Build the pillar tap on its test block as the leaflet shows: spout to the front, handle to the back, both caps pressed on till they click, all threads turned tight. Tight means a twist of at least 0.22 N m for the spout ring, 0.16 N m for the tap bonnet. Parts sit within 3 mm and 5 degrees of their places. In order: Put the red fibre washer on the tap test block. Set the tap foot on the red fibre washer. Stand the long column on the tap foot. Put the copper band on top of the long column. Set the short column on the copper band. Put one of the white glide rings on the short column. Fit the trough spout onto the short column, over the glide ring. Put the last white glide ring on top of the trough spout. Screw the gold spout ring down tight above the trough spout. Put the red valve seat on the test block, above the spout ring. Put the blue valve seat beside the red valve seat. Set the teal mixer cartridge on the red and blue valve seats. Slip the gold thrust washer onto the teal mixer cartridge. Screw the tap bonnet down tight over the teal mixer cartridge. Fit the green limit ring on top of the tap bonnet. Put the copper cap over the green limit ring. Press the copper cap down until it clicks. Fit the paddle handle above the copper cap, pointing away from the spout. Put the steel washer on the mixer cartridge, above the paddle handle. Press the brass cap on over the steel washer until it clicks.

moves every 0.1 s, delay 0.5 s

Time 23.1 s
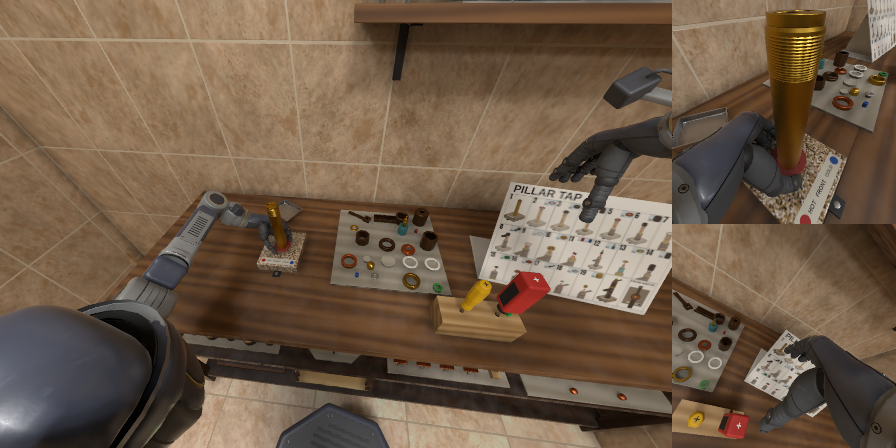C544 R600556328500600500532500595096t515488623i521606624m504606625r487607622l472604602e622557253 L455642375543582462433500425034t516489624i515424625m506455563r490457556l478458551e406602300 E518544

Lt500503500i500497500
L500498499t500504500i500497500
L500495499t500506500i500491500m500501503r500501502l500501501
L500487499t500503500m500501507r500503503l500500503
L500476499t499499500m500502507r500502506l500501503
L500463499m500501507r500501504l501502506
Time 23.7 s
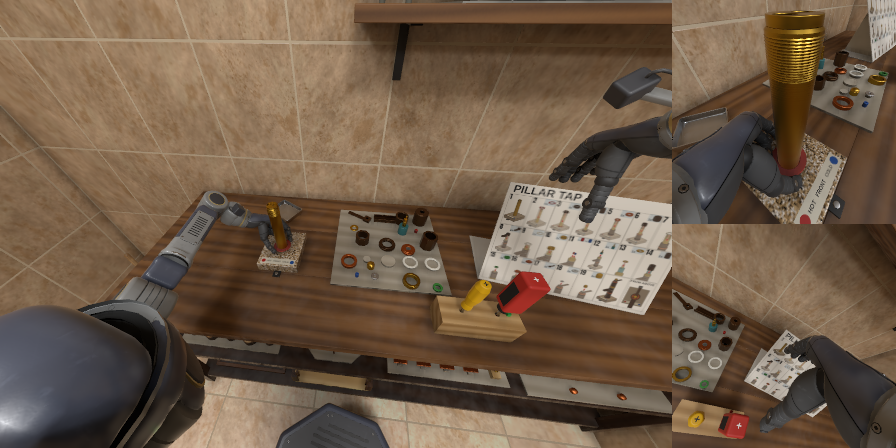C544 R600556328500600500531500595096t515488623i521606624m504606625r487607622l472604602e622557253 L455641375543582462434500425037t516491625i515422626m506455563r490457556l478458551e406602300 E518544

L500453499r500500503e491482505
L500447498m500499503r500500502l500500503e490477507
L501446498r500500502l500500502e492476509
L502447499r500500502e494476510
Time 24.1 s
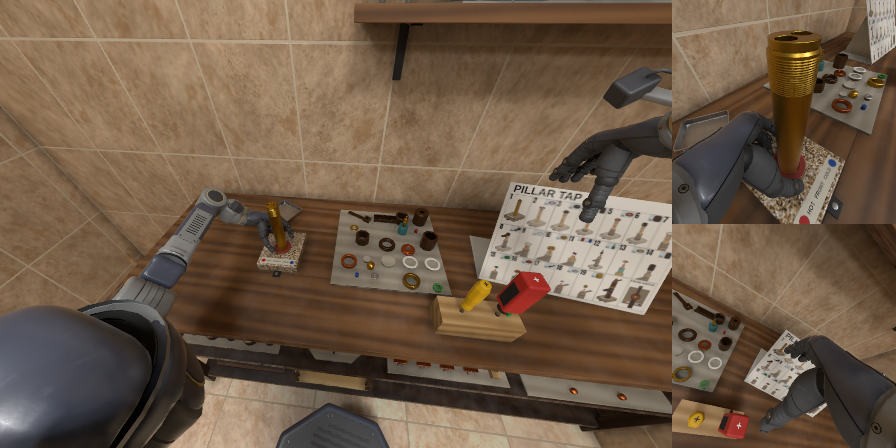C544 R600556328500600500531500595096t515488623i521606624m504606625r487607622l472604602e622557253 L455638375543582462434500425045t516496625i515414626m506456568r490460558l478459553e406601300 E518544

L506450499501500500500m500500501r500500502e496476511
L519462500503500502500r500500502
L532478500504501504500
L538497501504501505500
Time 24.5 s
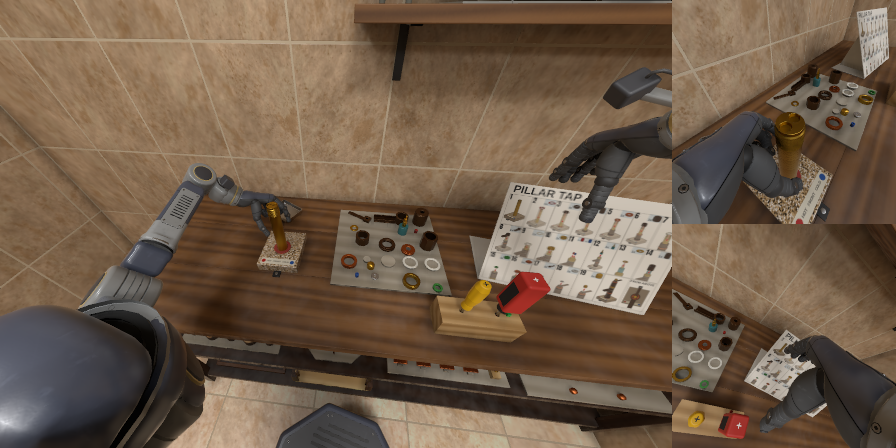C544 R600556328500600500531500595096t515488623i521606624m504606625r487607622l472604602e622557253 L454617375543582462434500425043t515493625i515413626m506456573r490460563l478460558e402594301 E518544

L539511501505500506500
L540518500505499506500
L539519500505500505500e511503509
L538519501505500505500
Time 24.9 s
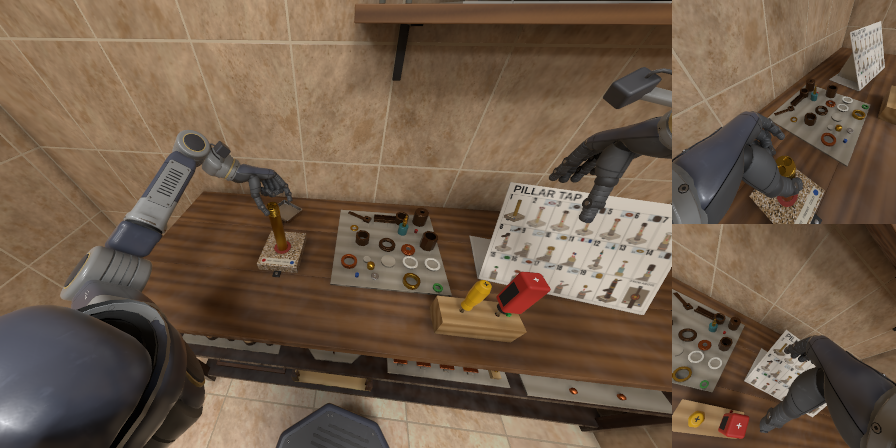C544 R600556328500600500531500595096t515488623i521606624m504606625r487607622l472604602e622557253 L460598375541584464434501425044t515493625i515413626m506456574r490460565l478461559e400585305 E518544

L538519501506500506500
L539519500506500506500
L538519500505500505500
L538519500505500505500e520499514
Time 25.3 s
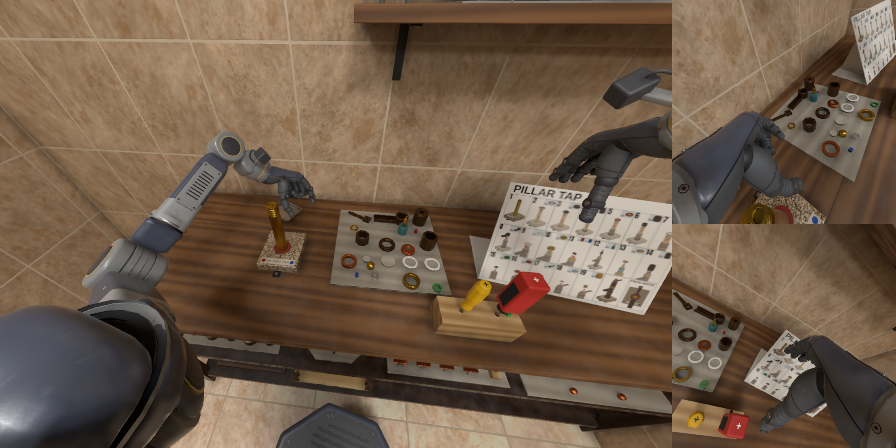C544 R600556328500600500531500595096t515488623i521606624m504606625r487607622l472604602e622557253 L477604376533590470433500425044t515493625i515413626m506456574r490460566l478461559e404585310 E518544

L538519501506500505500e522497515
L538518501506499505500e525498515
L538519500505499505500e528499515
L538519501505500506500e530499514
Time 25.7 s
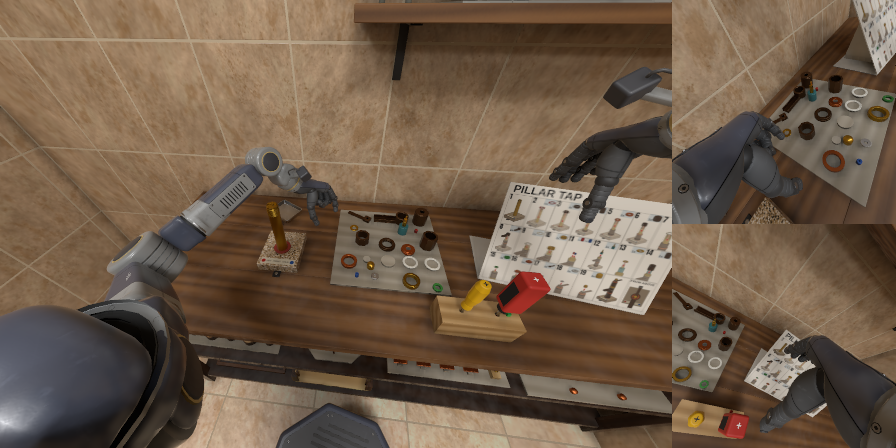C544 R600556328500600500531500595096t515488623i521606624m504606625r487607622l472604602e622557253 L494612377525594477433500426044t515493625i515413626m506456574r490460566l478461559e411586315 E518544

L538519501506500506500e533499513
L539519500506500505500e534499511
L538519500505500505500e537498510
L538519501505500505500e539498508
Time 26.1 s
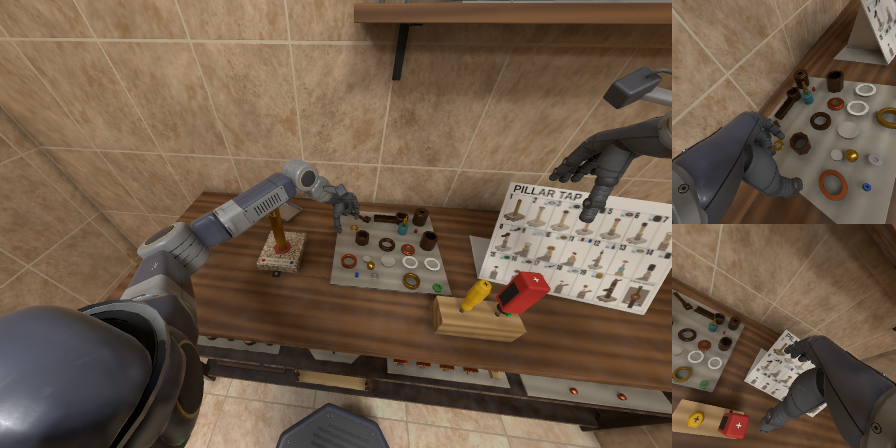C544 R600556328500600500532500595096t515488623i521606624m504606625r487607622l472604602e622557253 L511621378517597485433500425044t515493625i515413626m506456574r490460566l478461559e420586321 E518544

L537518501506500505500
L530515500505500504500
L521511499503500503500
L510505499502500502500
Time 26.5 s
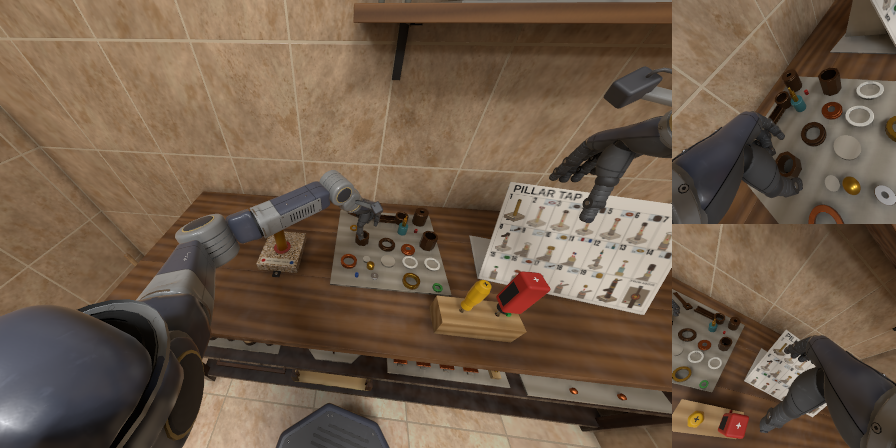C544 R600556328500600500531500595096t515488623i521606624m504606625r487607622l472604602e622557253 L528630379508599492433500426044t515493625i515413626m506456574r490460566l478461559e434585327 E518544

hold
hold
hold
hold
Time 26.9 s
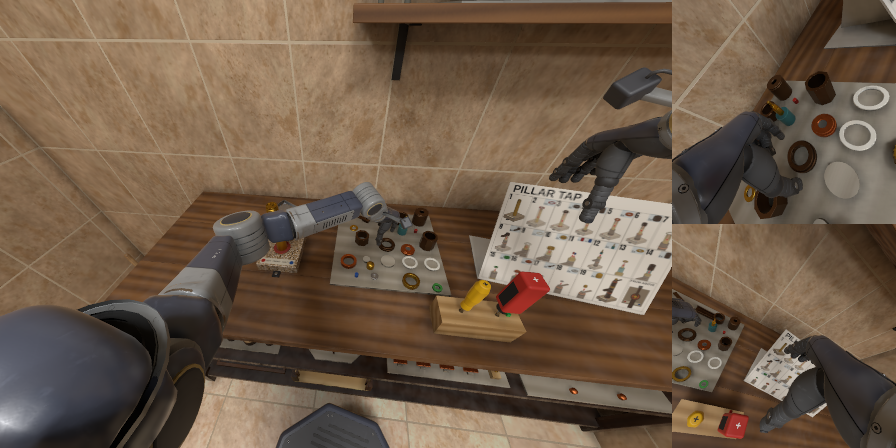C544 R600556328500600500532500595096t515488623i521606624m504606625r487607622l472604602e621557253 L543638380501600499433500426044t515493625i515413626m506456574r490460566l478461559e451584329 E518544

hold
L499500500
L498500500
hold
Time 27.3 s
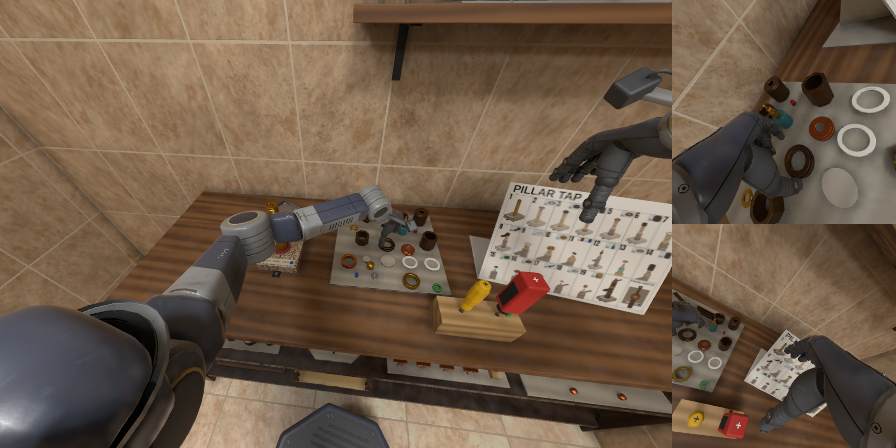C544 R600556328500600500531500595096t515488623i521606624m504606625r487607622l472604602e622557253 L544639380500600500433500426044t515493625i515413626m506456574r490460566l478461559e454584329 E518544

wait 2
L499508499
L499517498
L499520498
L499517499
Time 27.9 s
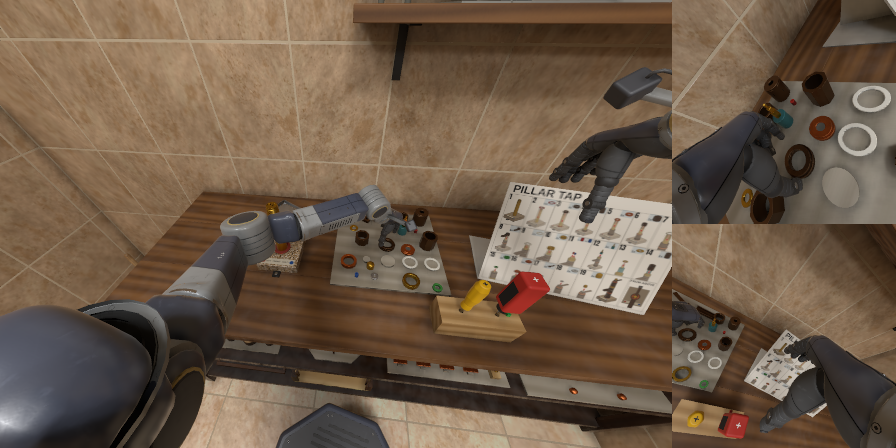C544 R600556328500600500531500595096t515488623i521606624m504606625r487607622l472604602e621557253 L544639380500600500433500426044t515493625i515413626m506456574r490460566l478461559e454584329 E518544

L499509500
L499502499
hold
hold
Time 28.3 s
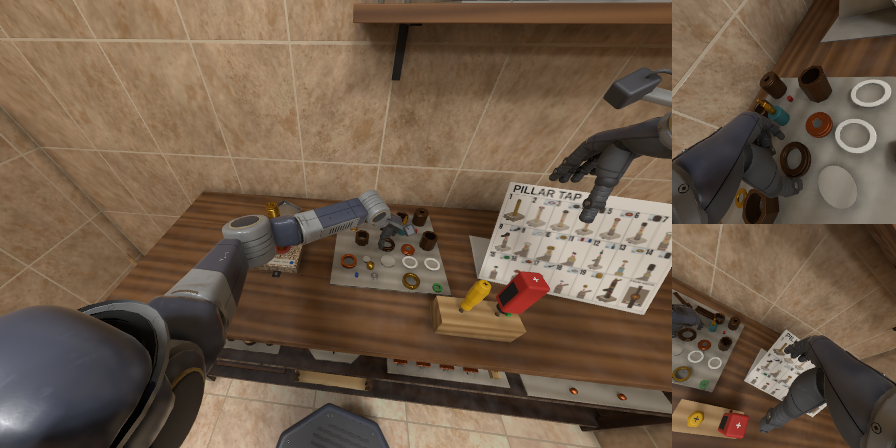C544 R600556328500600500531500595096t515488623i521606624m504606625r487607622l472604602e621557253 L544644380500600500433500426044t515493625i515413626m506456574r490460566l478461559e454586328 E518544

Lt500495500i500506500m500500499
Lt501487499i501513499m500500497r500500497l501500498
Lt502479498i502521498
Lt502478497i502521497m500500497r500500497l501499497
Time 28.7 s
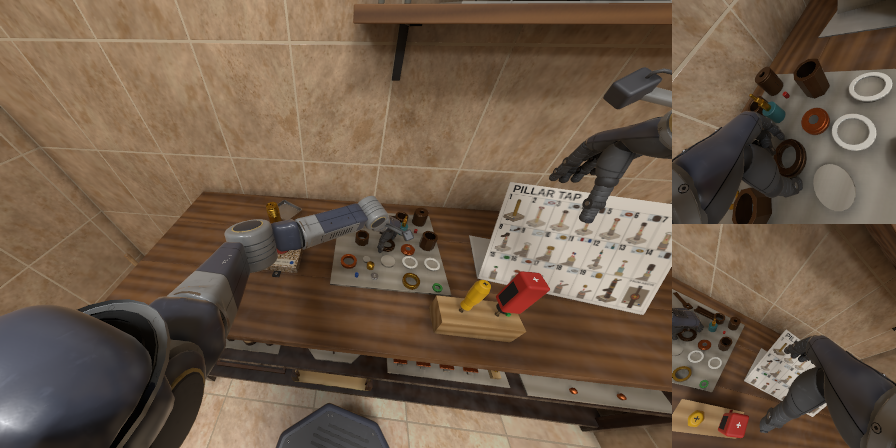C544 R600556328500600500532500595096t515488623i521606624m504606625r487607622l472604602e622557253 L544647380500600501433500426043t515493625i515413626m506456574r490460566l478461559e455589328 E518544

Lt501478496i502522496m500500497r500500497
Li502523496m500500497r500500497l500500498
L499500498t501478497m500500497r500500497l500500498
L498495494t501479497m500500497r500500497l500500498e497495502
L497488487
L496486473t502478496m500500497r500499498l500499498
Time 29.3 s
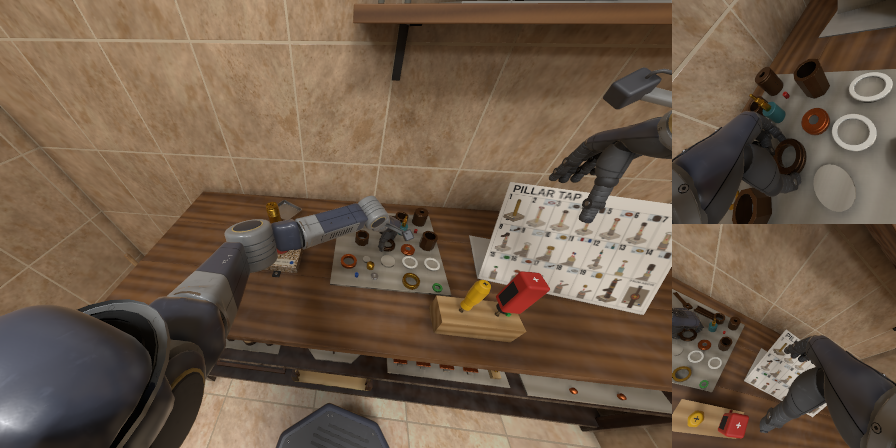C544 R600556328500600500531500595096t515488623i521606624m504606625r487607622l472604602e621557253 L544647380500600501433500426033t515487624i515420625m506456571r490460563l479460557e455589328 E518544

L495490461
L496496465m500500497l500499498
L497500475500500500500m500499498r499499499e493503498
L498504487
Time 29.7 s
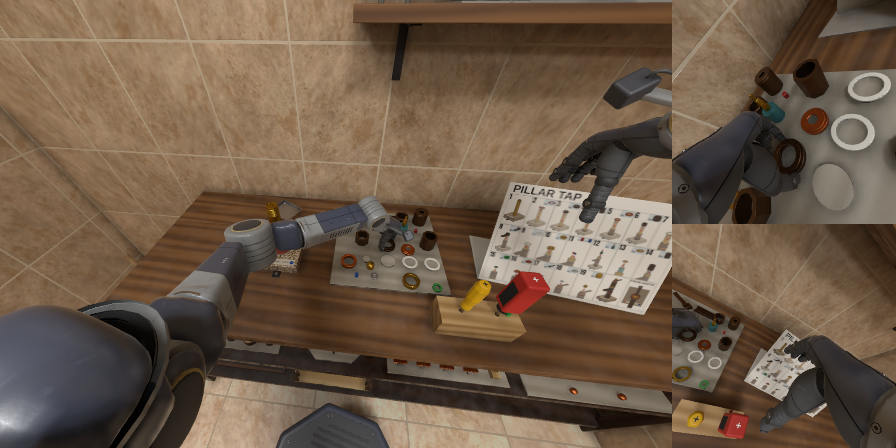C544 R600556328500600500532500595096t515488623i521606624m504606625r487607622l472604602e621557253 L544647379500600500433500426033t515486624i515420625m506456567r491460559l479460554e454588328 E518544

L499506495
L499504498r500498499
hold
hold
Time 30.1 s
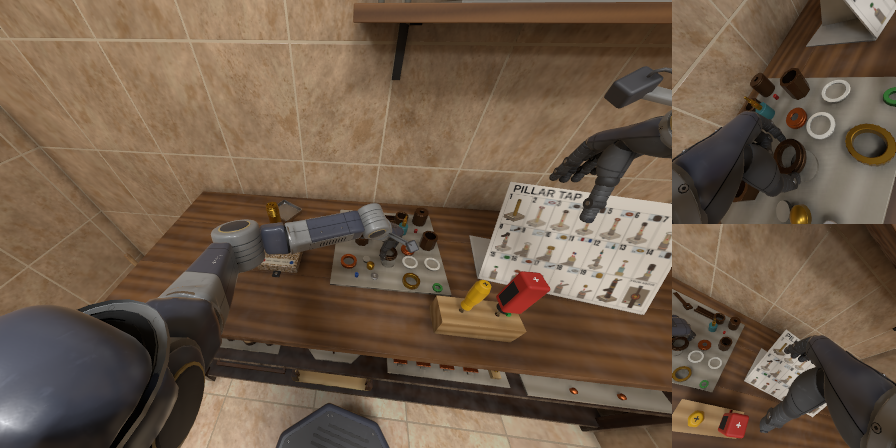C544 R600556328500600500531500595096t515488623i521606624m504606625r487607622l472604602e622557253 L543643366500600501433500426033t515486624i516420625m506456564r491459557l478459552e448589327 E518544

L499501499t501489499i501511499
Lt500501500i500501500r500501500
Lt500501500i500499500
L499502500t500502500i500497500
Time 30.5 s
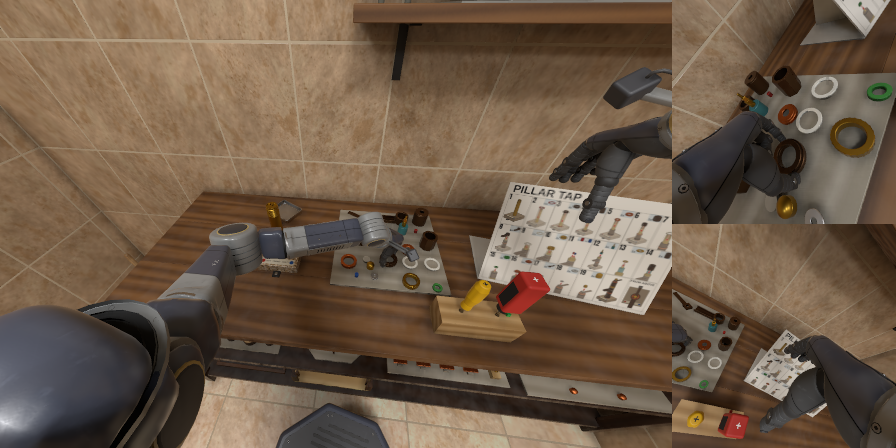C544 R600556328500600500531500595096t515488623i521606624m504606625r487607622l472604602e621557253 L542645362500600501433500426033t515486624i515420625m506455563r490458556l478459551e447590326 E518544

L498502500498500498500t500503500i500497500
L498500500495500495500t500504500i500496500m500501503r500501502l500501501
L497499501493500491500i500498500m500500506r500503503l501503503
L497500501491500489500t500501500m500500506r500501506l500502505
L497501501489500488500m500500506
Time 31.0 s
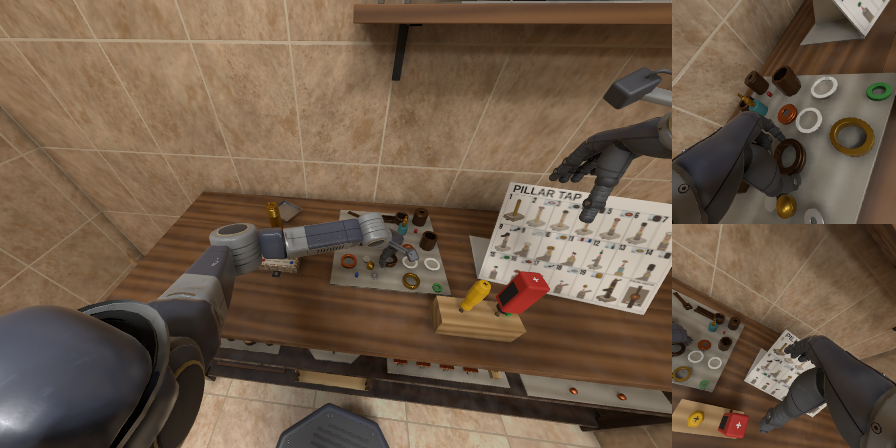C544 R600556328500600500531500595096t515488623i521606624m504606625r487607622l472604602e621557253 L542645362500600501433500426036t515488624i515419625m506455563r490458556l478459551e447590327 E518544

L497501501489500487500m500501505r500501503l500500502
L497501502489499487500m500501504r500500502l501500502e491510493
L497501502489500488500r500500502
L497501501489500488500r500499503
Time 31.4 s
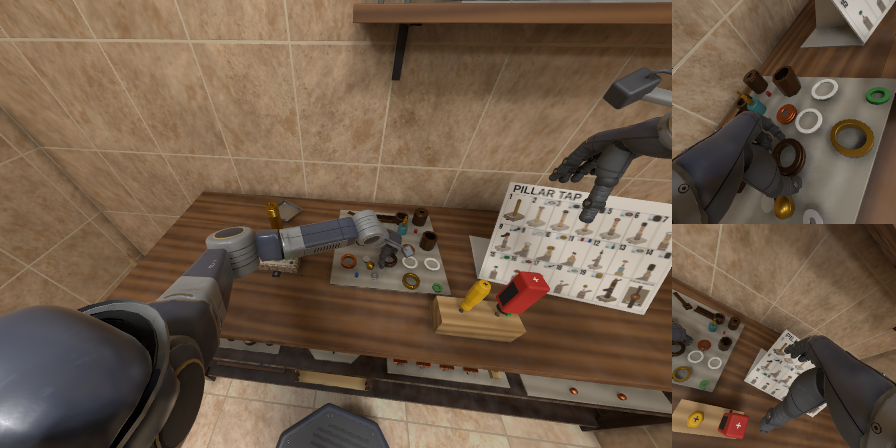C544 R600556328500600500531500595096t515488623i521606624m504606625r487607622l472604602e621557253 L542646362507600494433500426041t515492624i515415625m506456566r490459558l478460552e444593325 E518544

L497501501490500488500m500500501r500500502l500500502
L497501501492500491500
L498500500495500494500
L500499499497500496500
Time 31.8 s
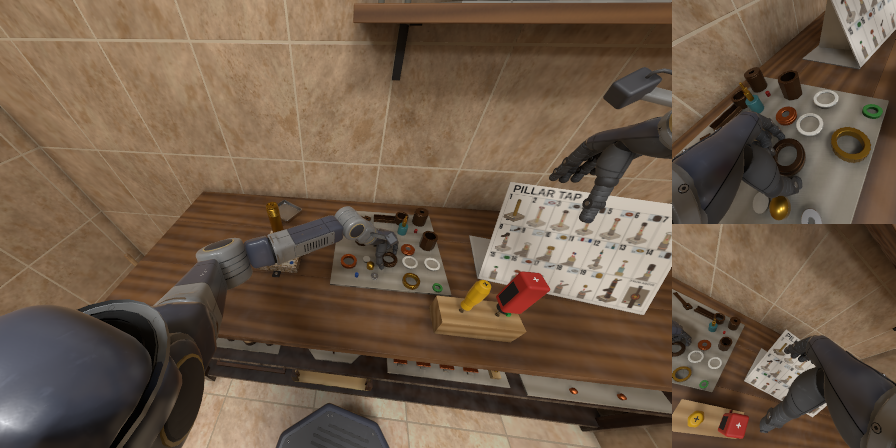C544 R600556328500600500532500595096t515488623i521606624m504606625r487607622l472604602e622557253 L542646362526594477433500426041t515492624i515415625m506457573r490461563l478461557e439598322 E518544

hold
hold
hold
Lt500496500i499505500
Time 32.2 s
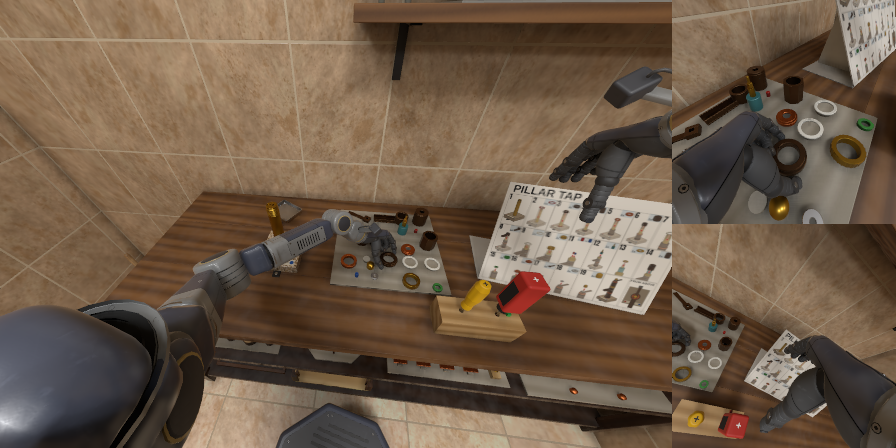C544 R600556328500600500531500595096t515488623i521606624m504606625r487607622l472604602e622557253 L542647363540584464433500426041t515492624i515415625m506457574r490460566l479461559e438603318 E518544

hold
Lt500496500i500505500
Lt500501500i500505500
Lt500498500i500503500
Lt501490499i501509499m500500498r500499498l500499499
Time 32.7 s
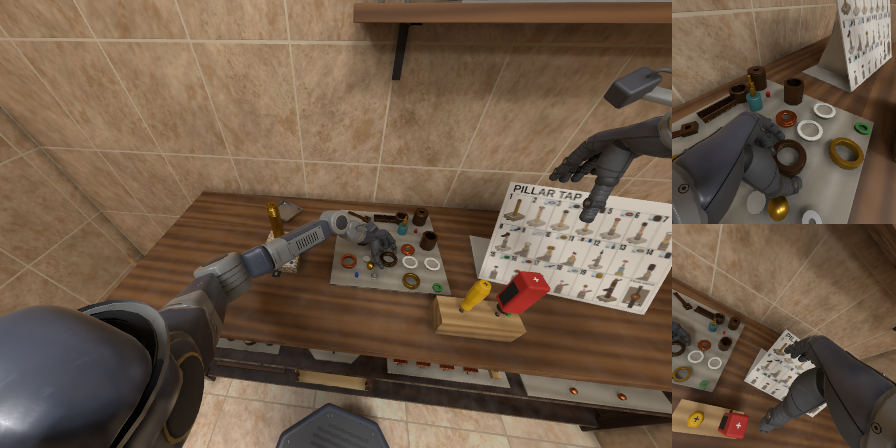C544 R600556328500600500531500595096t515488623i521606624m504606625r487607622l472604602e621557253 L542647363543582461433500426041t515492624i515415625m506457574r490460566l479461559e438604317 E518544

Lt501482498i502515498m500500497r500500497l501500497
Lt501482498i502516498m500500497l501499497
Lt501481498i502518497m500500497r500500497
L499499499m500500497r500500497l500500498
L498494499m500500497l500500498
L497484499m500500497r500500497l500500498
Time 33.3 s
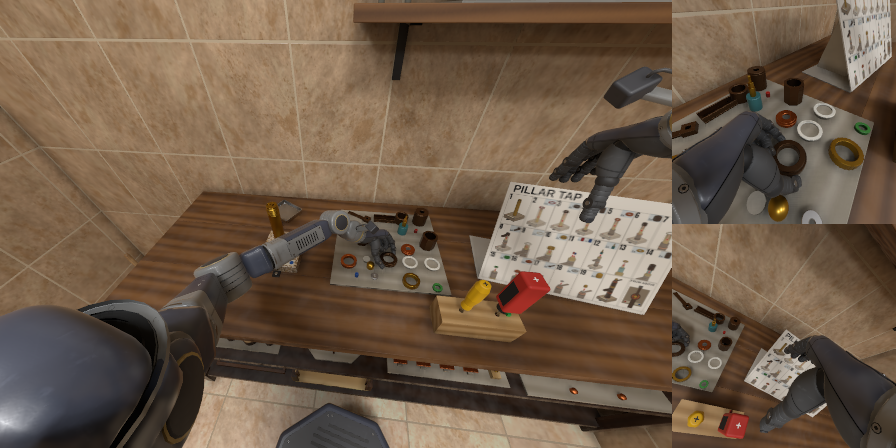C544 R600556328500600500531500595096t515488623i521606624m504606625r487607622l472604602e621557253 L542647363543582461433500426035t515489624i515421625m506457574r490460565l478461559e438604317 E518544

L489473501
L477464502m500500497r500499497l500499498e481486504
L468460503e475484502
L464461503t502481497m500500497r499499498l500499498e475486500
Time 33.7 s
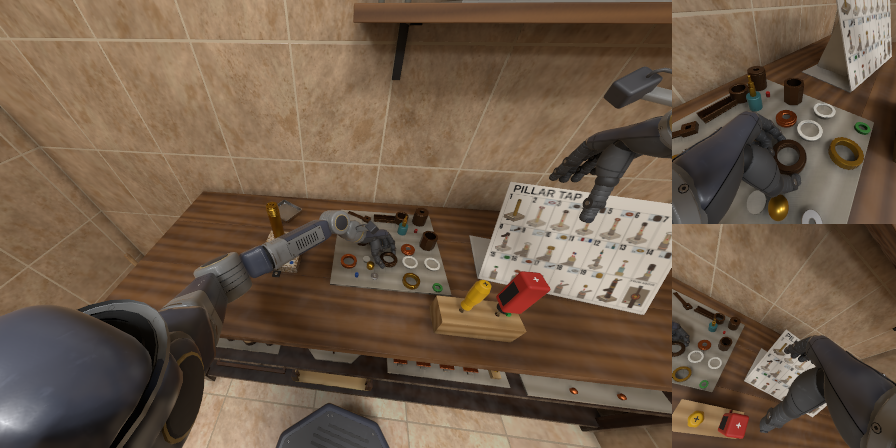C544 R600556328500600500531500595096t515488623i521606624m504606625r487607622l472604602e621557253 L542647363543582461433500426033t515488624i515421625m506457569r491460561l479460555e438604317 E518544

L463462504e476487498
L462461504e478486498
L462461504m500499499r500498499l500499499e479485497
L463462503e481485497
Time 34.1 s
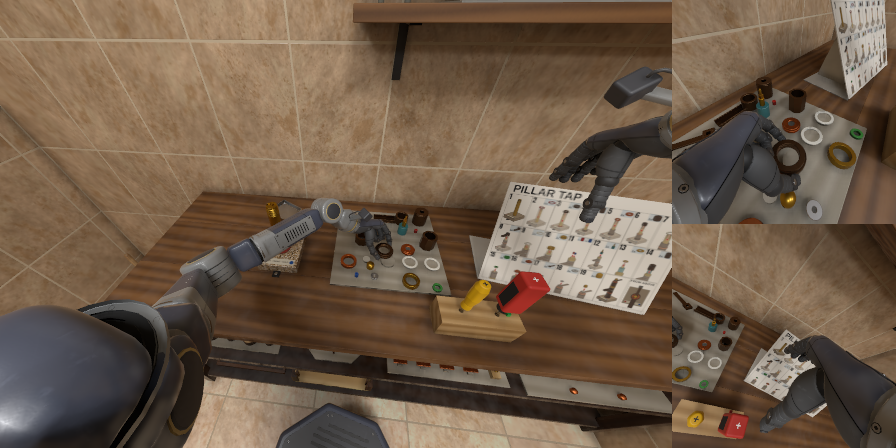C544 R600556328500600500531500595096t515488623i521606624m504606625r487607622l472604602e621557253 L535634364543582462433500425033t514488624i515421625m506457566r491459558l479460553e433601318 E518544

L461464504e482485497
L459467504e482485496
L457470505e482486494
L454475505
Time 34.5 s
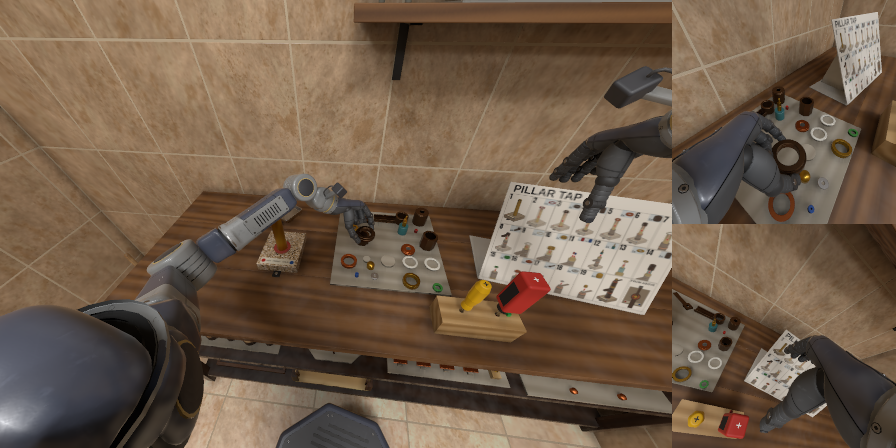C544 R600556328500600500531500595096t515488623i521606624m504606625r487607622l472604602e622557253 L519617366543582462433500425033t515487624i515421625m506457563r490459556l478459551e422595317 E518544

L452480505t503482498m500499500
L450484505
L449488505500500501500e485490491
L449491505e486489491
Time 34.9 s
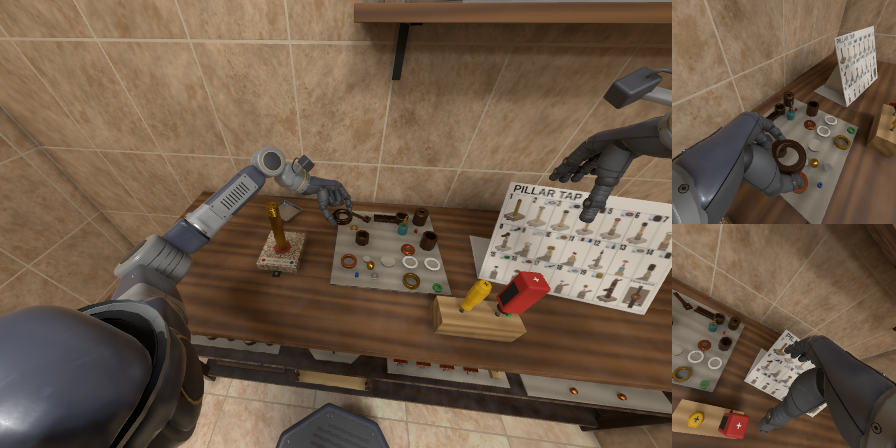C544 R600556328500600500531500595096t515488623i521606624m504606625r487607622l472604602e622557253 L501602368543582462433500426034t515487624i515421625m506456563r490457556l478458551e412588315 E518544

L450492505e489490493
L452494505e492492495
L462499504e495495497
L478507502e498500497
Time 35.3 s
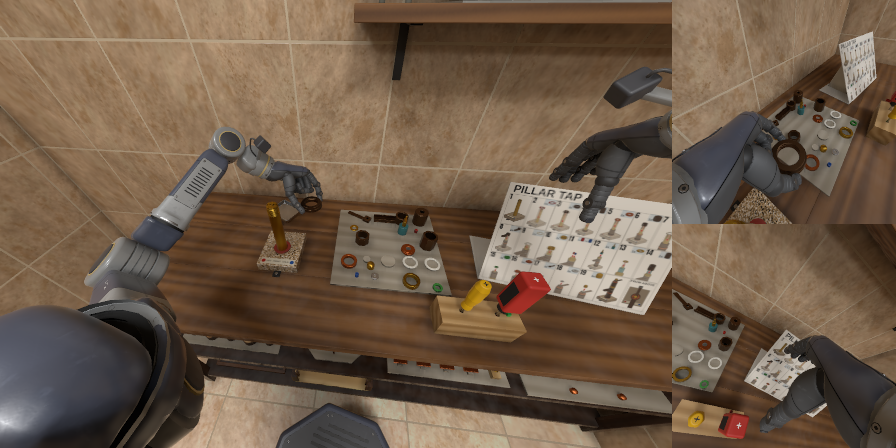C544 R600556328500600500531500595096t515488623i521606624m504606625r487607622l472604602e622557253 L479594371543582462433500425034t516488624i515421625m506455563r490457556l478458551e405585310 E518544

L491509500
L498505499
hold
hold
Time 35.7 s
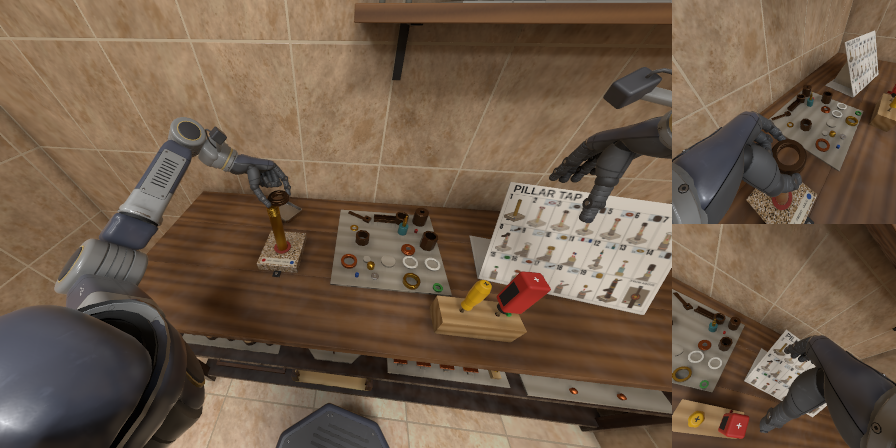C544 R600556328500600500532500595096t515488623i521606624m504606625r487607622l472604602e622557253 L458592374543582462434500425034t516488624i515421625m506455563r490457556l478458551e399581307 E518544

hold
hold
hold
L501498498
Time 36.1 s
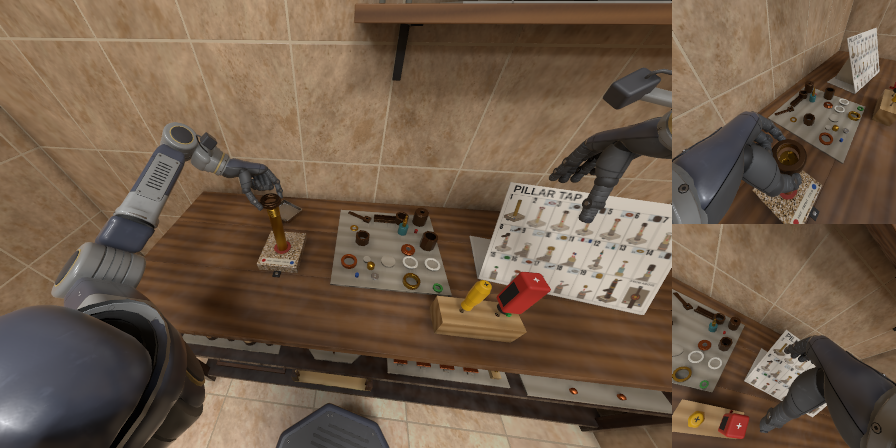C544 R600556328500600500532500595096t515488623i521606624m504606625r487607622l472604602e622557253 L454595374543582462433500425034t516488624i515421625m506455563r490457556l478458551e398582305 E518544

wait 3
L500502499
L500504499501500499500
L500506499
L500507499
L500509499
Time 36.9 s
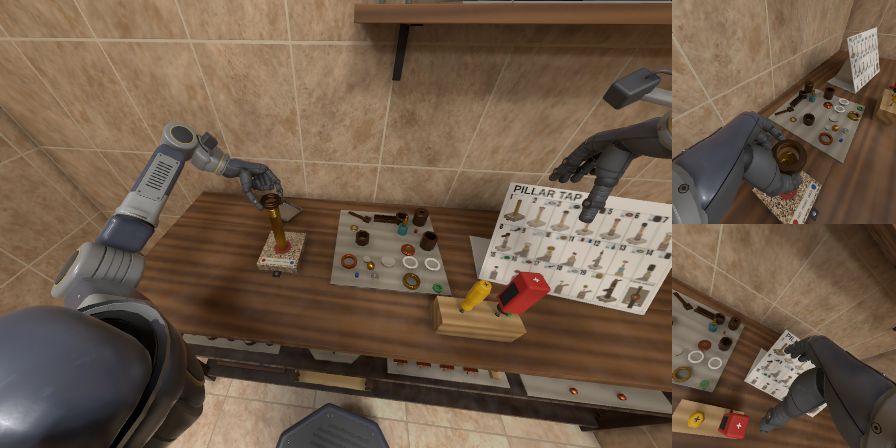C544 R600556328500600500531500595096t515488623i521606624m504606625r487607622l472604602e622557253 L454595374542582462433500425034t516488624i515421625m506455563r490457556l478458551e398582305 E518544

L500512499
L500520498
L500528498e502513495
L500532499e503513495
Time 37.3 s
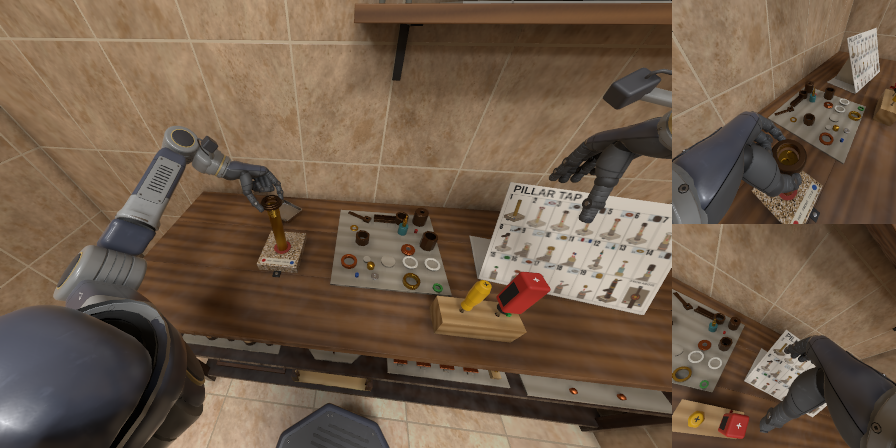C544 R600556328500600500531500595096t515488623i521606624m504606625r487607622l472604602e622557253 L454597374543582462433501425034t516488624i515421625m506455563r490457556l478458551e399583305 E518544

L500534499e505515496
L500534499e506515496
L500534499t500481497e506514497
L501534499e507514497
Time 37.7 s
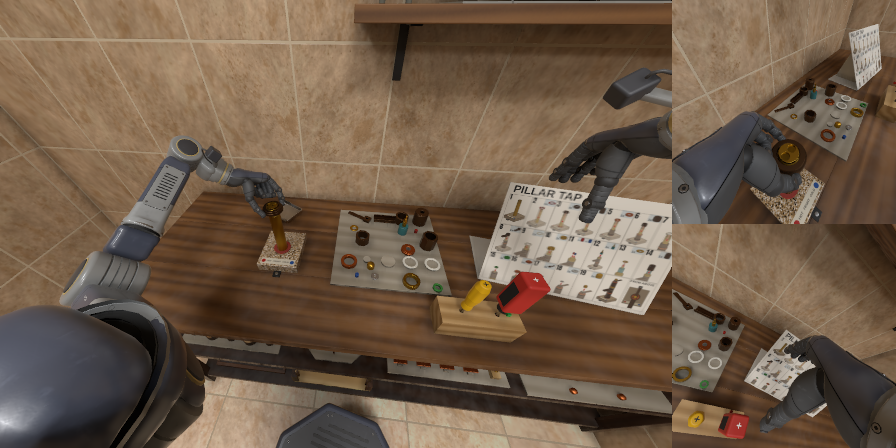C544 R600556328500600500531500595096t515488623i521606624m504606625r487607622l472604602e622557253 L454603374543582462433501425034t516488624i515421625m506455563r490457556l478458551e399587304 E518544

L501535499e507513498
L500533499
L500530499
L500522499
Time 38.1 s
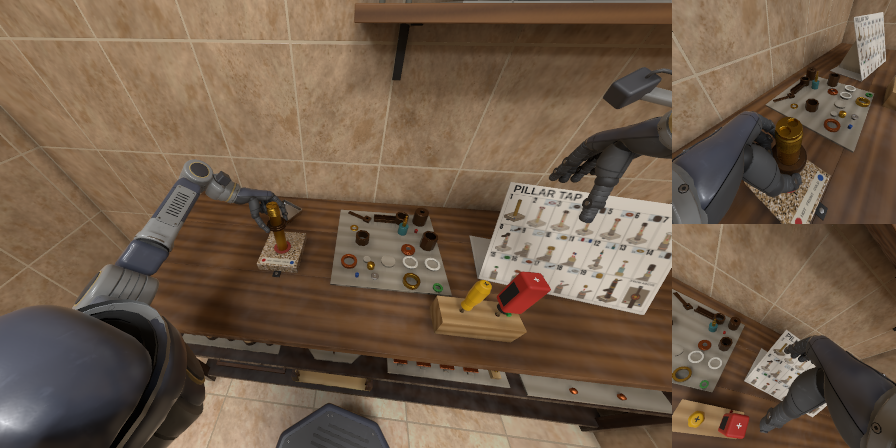C544 R600556328500600500531500595096t515488623i521606624m504606625r487607622l472604602e622557253 L454619374543582462433501426034t516488624i515421625m506455563r490457556l478458551e401594301 E518544

L500514498t502482498
L500506499
hold
hold
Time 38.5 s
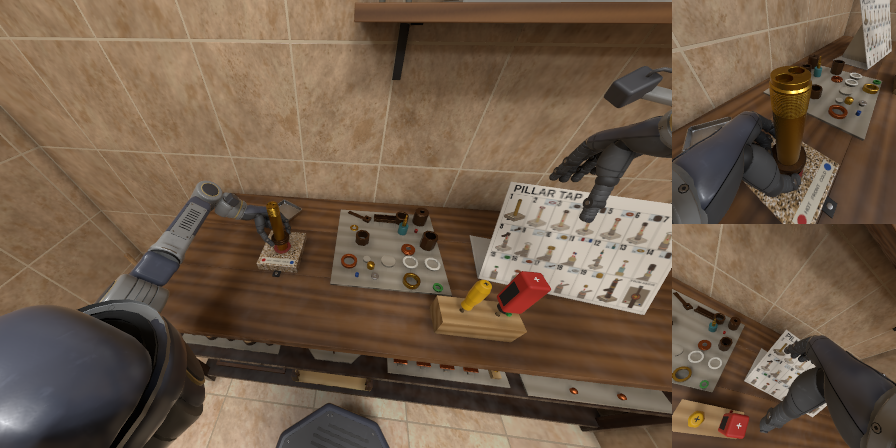C544 R600556328500600500531500595096t515488623i521606624m504606625r487607622l472604602e622557253 L454634374543582462433501426034t515487624i515421625m506455563r490457556l478458551e404599299 E518544

hold
Lt500491499i500509499
L500499498t499500500i500500501
L500498498t500502500i500499500
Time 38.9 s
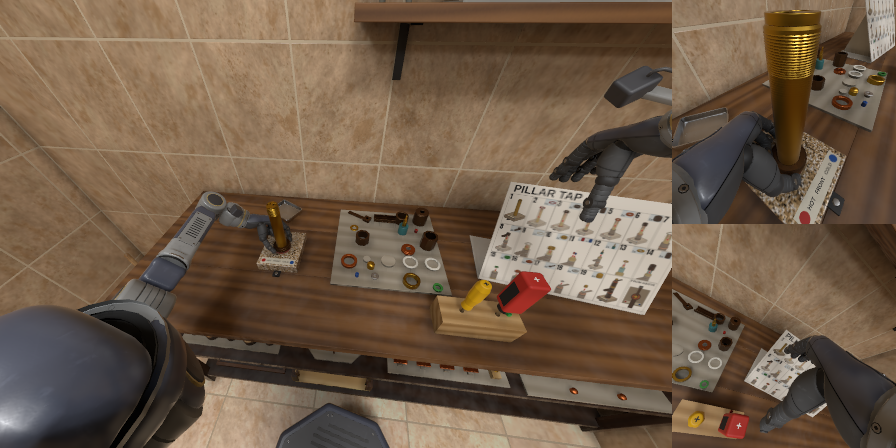C544 R600556328500600500531500595096t515488623i521606624m504606625r487607622l472604602e622557253 L454641374543582462433501425034t516488624i515421625m506455563r490457556l478458551e406602299 E518544

Lt500503500i501498500
L501497499t500503500i500497500
L500495499t500504500i500494500m500501503r500501502l500501501
L500487499t500502500i500496500m500501506r500503503l501503503
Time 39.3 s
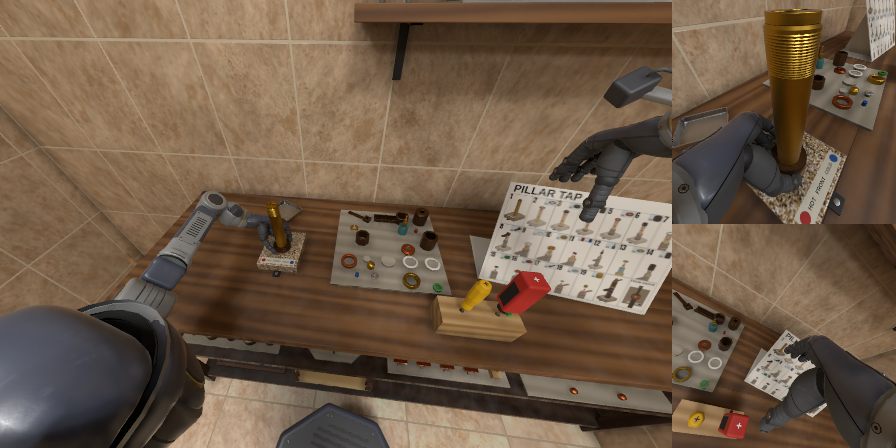C544 R600556328500600500531500595096t515488623i521606624m504606625r487607622l472604602e622557253 L454641375543582462433501426035t516488624i515421625m506455563r490457556l478458551e406602299 E518544

L500476499m500500506r500502506l500501504
L500463499t499500500m500500506r500501504l500501503e492485504
L500452499m500501505l501501506e490479506
L500447499m500501504r500500502e491477508
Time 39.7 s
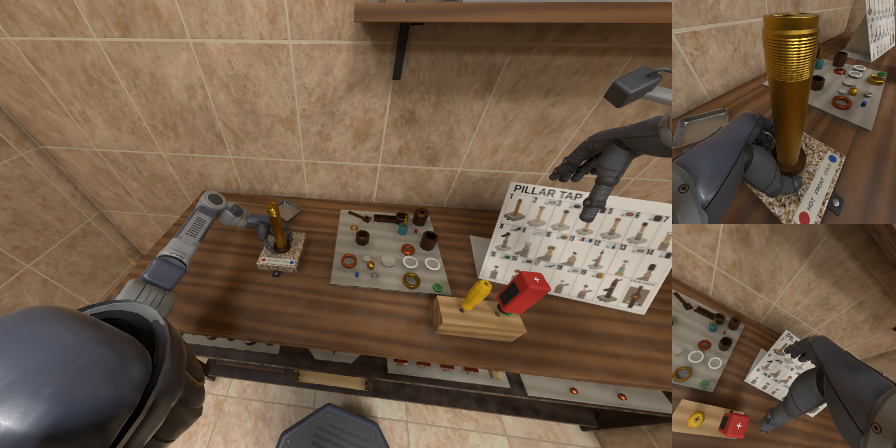C544 R600556328500600500531500595096t515488623i521606624m504606625r487607622l472604602e622557253 L454641374543582462433501425040t516491624i515417626m506455563r490457556l478458551e406602299 E518544

L501446499e493477509
L502446499m500500501r500500502e494476510
L506449499r500500502e497477511
L519460499500498500500r500500502e501483511
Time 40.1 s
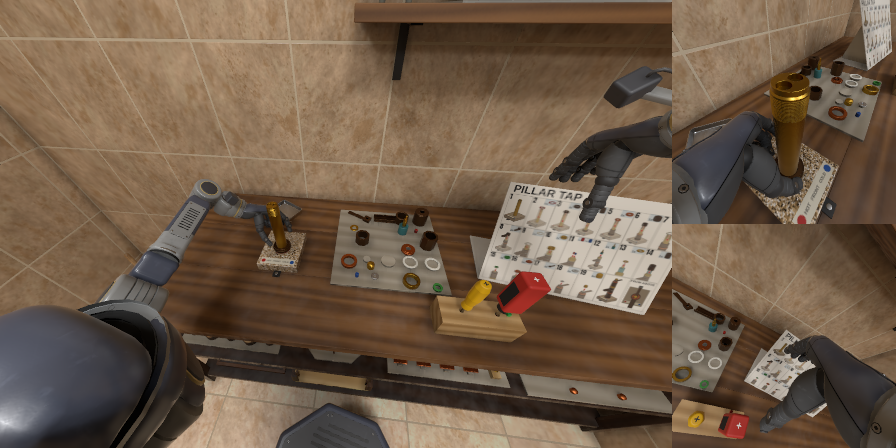C544 R600556328500600500531500595096t515488623i521606624m504606625r487607622l472604602e622557253 L454628374543582463433501425043t515493624i515414626m506456571r490460561l478460555e403599299 E518544

L531474500500496500500r500500502e504490510
L538491501500496500500
L541504500500496500500
L542511500500495500500
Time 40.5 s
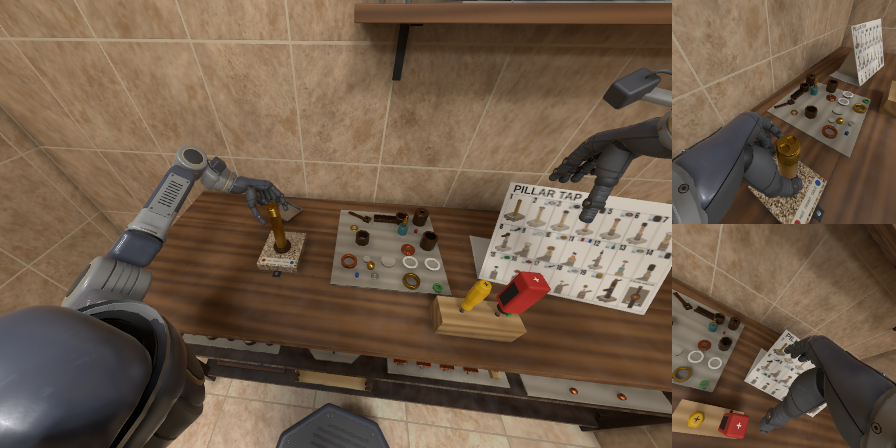C544 R600556328500600500532500595096t515488623i521606624m504606625r487607622l472604602e622557253 L455605375543582463434501425042t515493624i515414626m506457574r490460564l479461559e399588303 E518544

L541512501500495499500e511506508
L541512500500495499500
L540512500500495500500
L541513500500495500500
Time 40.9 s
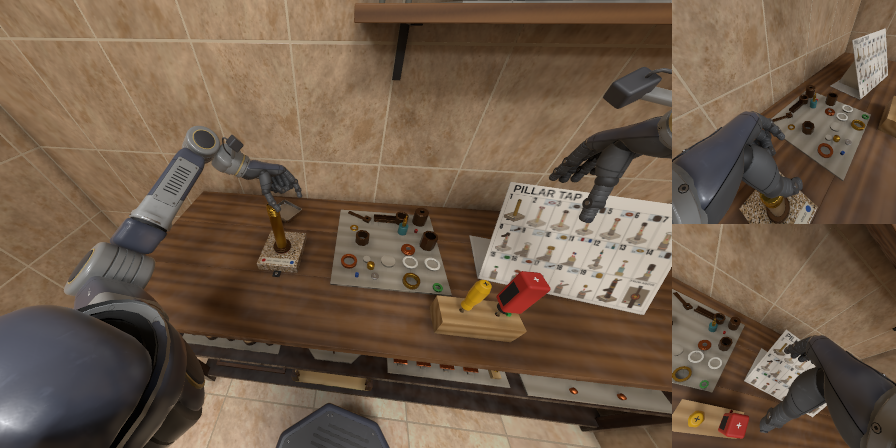C544 R600556328500600500532500595096t515488623i521606624m504606625r487607622l472604602e622557253 L469596375544582465437501422042t515493624i515414626m506457574r490460566l479461559e401584307 E518544

L541513500500495500500
L541512500501495500500e517501512
L541512501501495500500e518500513
L540512500500495500500e521501513
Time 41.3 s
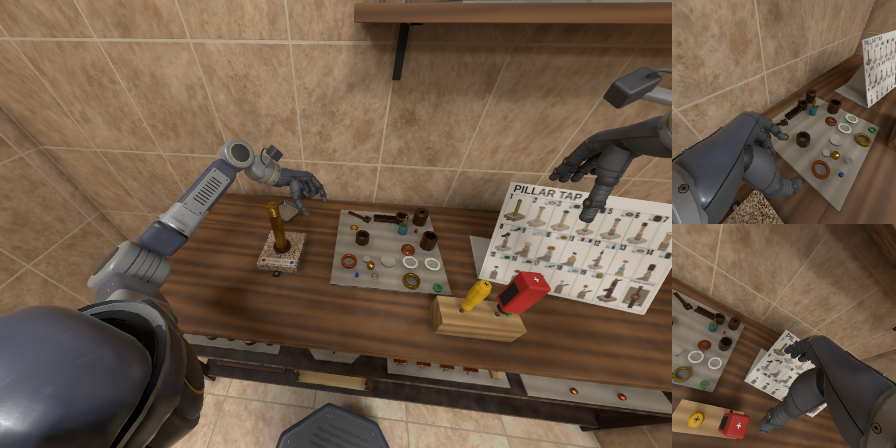C544 R600556328500600500531500595096t515488623i521606624m504606625r487607622l472604602e622557253 L487602376547582468443500418042t515493624i515414626m506457574r490460566l479461559e405587310 E518544

L540512500500495500500e523501513
L541512501501495500500e524500513
L541513501500495500500e526500513
L540512501500495499500e528500512
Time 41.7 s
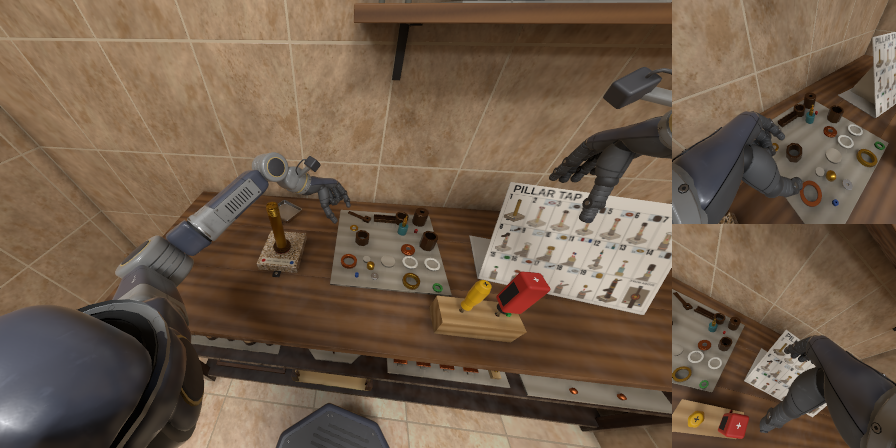C544 R600556328500600500531500595096t515488623i521606624m504606625r487607622l472604602e622557253 L506608376549582471449500414042t515493624i515414626m506457574r490460566l479461559e413589315 E518544

L540512500501495500500e529499511
L540512500501495500500e532499510
L540512500500495500500e534499509
L540512500500495500500e536500507
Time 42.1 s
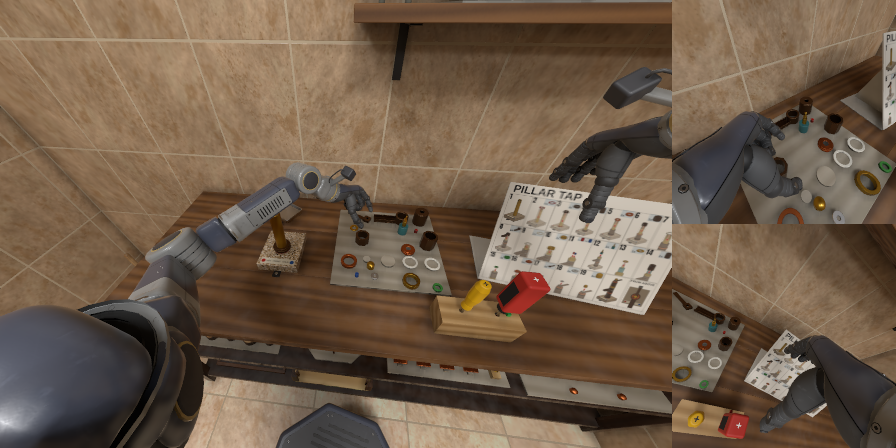C544 R600556328500600500532500595096t515488623i521606624m504606625r487607622l472604602e622557253 L524614377551582475456500410042t515493624i515414626m506457574r490460566l479461559e422589320 E518544

L541512501501495500500e536499505
L540512501501495500500e539498504
L540512501500495500500e541497501
L540511501500495499500e543497499
